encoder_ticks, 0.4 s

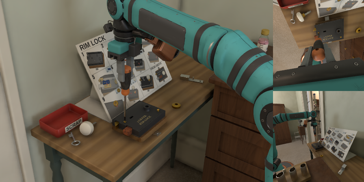R joints -13 5 82 0 92 162, 694 145 229, 0 0 -100, 51 -86 -1, 31. Base. Camera -200 497 725, 79 -35 -50, -40 -92 1
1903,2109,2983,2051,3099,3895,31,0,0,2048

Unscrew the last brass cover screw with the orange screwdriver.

1902,2108,2991,2051,3093,3895,23,0,0,2048
